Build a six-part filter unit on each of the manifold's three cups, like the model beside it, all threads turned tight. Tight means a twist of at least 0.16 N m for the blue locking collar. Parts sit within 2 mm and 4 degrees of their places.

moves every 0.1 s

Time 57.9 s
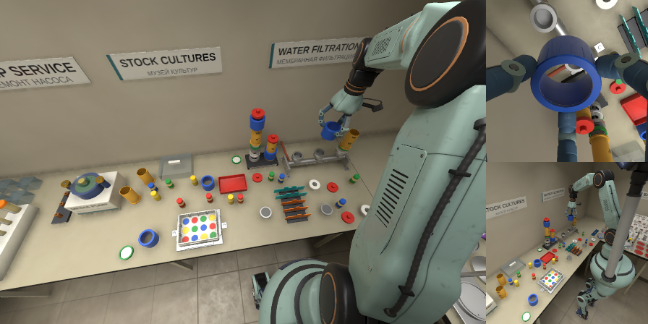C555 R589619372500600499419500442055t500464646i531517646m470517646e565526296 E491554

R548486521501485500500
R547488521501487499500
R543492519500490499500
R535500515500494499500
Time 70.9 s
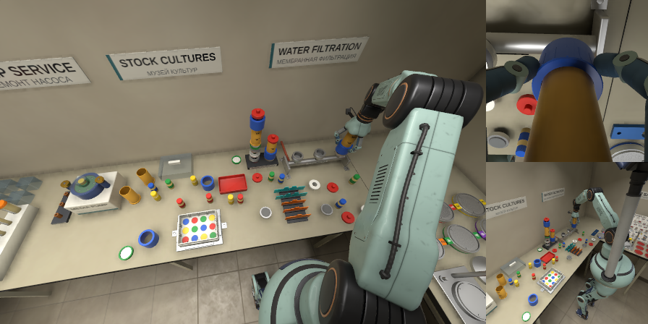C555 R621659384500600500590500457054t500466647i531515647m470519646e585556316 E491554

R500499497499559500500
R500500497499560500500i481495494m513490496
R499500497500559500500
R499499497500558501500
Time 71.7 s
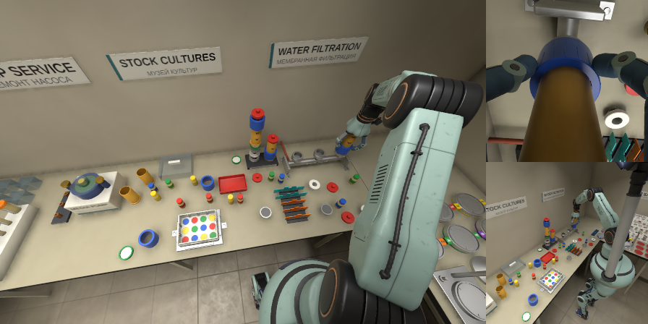C555 R621659384500600500472500404055t500463647i531514646m468517647e585556316 E491554

Rt500498500i503502500m498502500
R499500499500500500500t500496500i504503500m496503500
hold
Rm499501500
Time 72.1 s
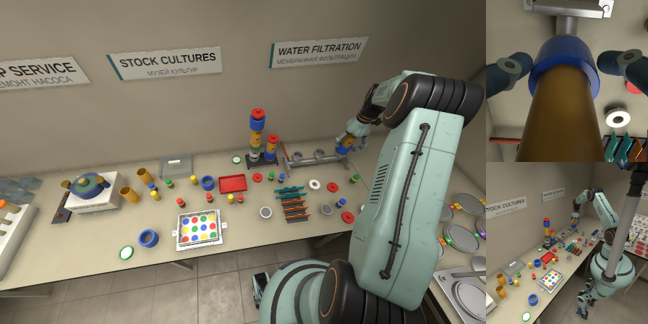C555 R621659383500600500472500404064t500459647i535517647m465520647e585556316 E491554

Ri502502500
Ri501502500
Ri500503500
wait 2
R500500500500482500500
R500500500500463500500
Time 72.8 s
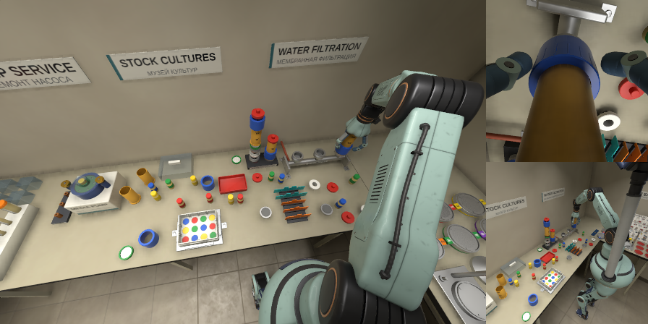C555 R621659383500600500490500400065t500459647i535520647m465520647e585556316 E491554

R500500500500451500500
R500500500500445500500
R500500500500441500500
R500500500500441500500
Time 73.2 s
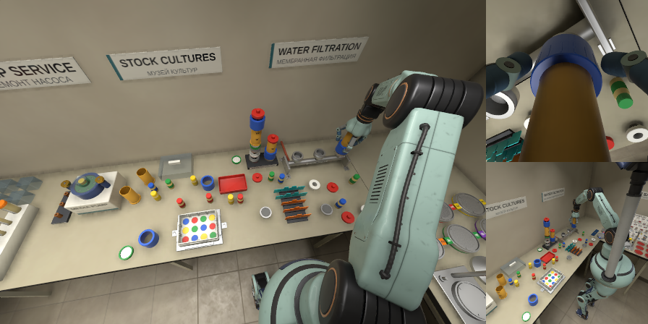C555 R621659383500600500567500426065t500459647i535520647m465520647e585556316 E491554

R500500500500442500500
R500500500500442500500
R500500500500441500500
R500500500501441500500
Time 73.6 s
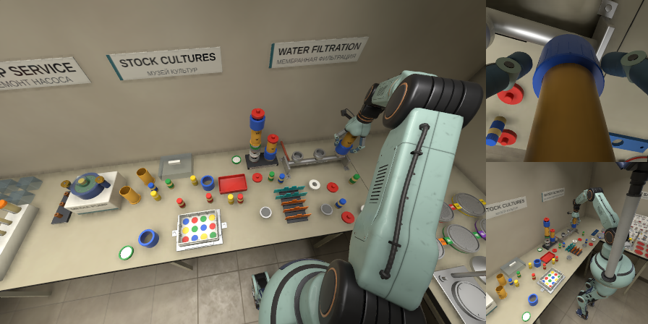C555 R621659383500600500600500503065t500459647i535520647m465520647e585556316 E491554

R500500500501441500500
R500500500500441499500
R500500500500442499500
R500500500500442500500
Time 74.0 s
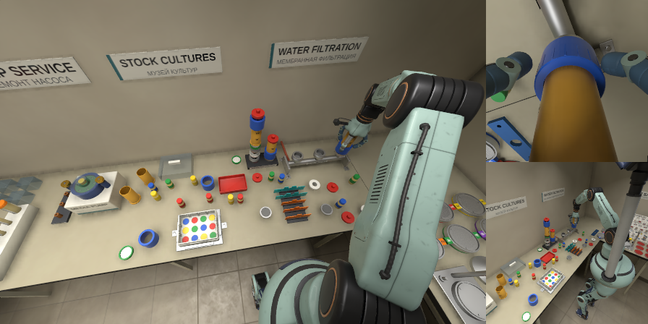C555 R621659383500600500569500572065t500459647i535520647m465520647e585555316 E491554

R500500500500441500500
R500500500500441499500
R500500500500441499500
R500500500500441500500
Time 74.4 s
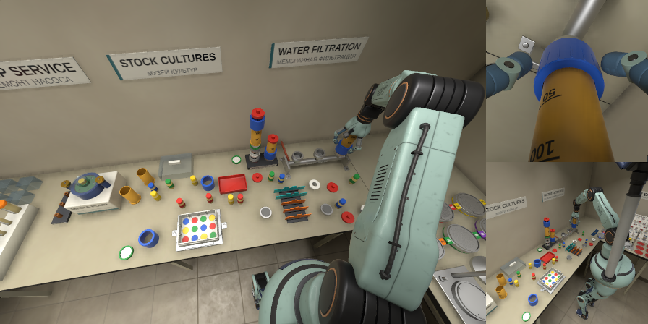C555 R621659383501600500488500599065t500459647i535520647m465520647e585555316 E491554

R500500500500442500500
R500500500500443500500t500506500i496498500m504498500
R500500500500447499500
R500500500500456499500t500506500i496498500m504497500
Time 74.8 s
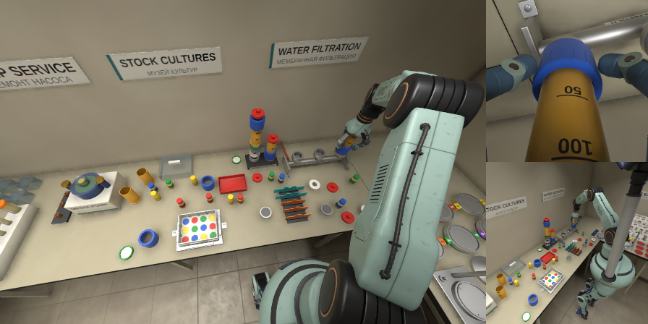C555 R621659383500600500414500551059t500464647i532519647m466518647e585556316 E491554

R499500500500474500500t500506500i496498500m500501500
R499500500500493500500t500501500i496498500
R500500500500517500500i496498500
R499500500500536500500t500505499i497498499m506497499
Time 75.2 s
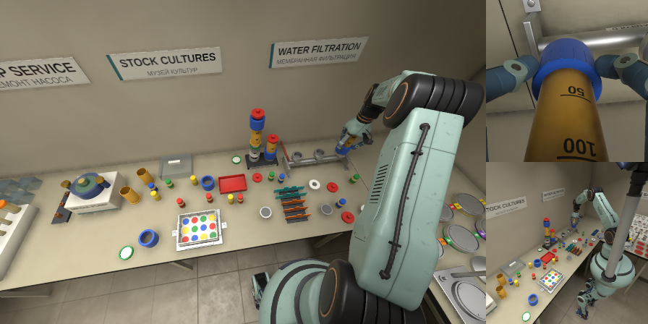C555 R621659383500600500416500554057t500465647i530517647m466520647e585555316 E491554

R500500500500549500500t500510497i491496497m512493497
R500500500500555501500t500515496i485493495m517489495
R500500500500558501500t500514495i484492494m517489494
R500500500500558500500m516488494
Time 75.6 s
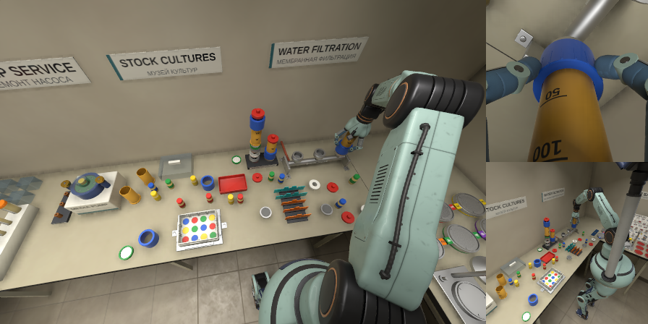C555 R621659383500600500482500598054t500467647i530517646m468519647e585555316 E491554

R500500500500559500500
R501499500500559501500t500512496i483492494
R501499500500559501500i483493494
R501499499500559500500
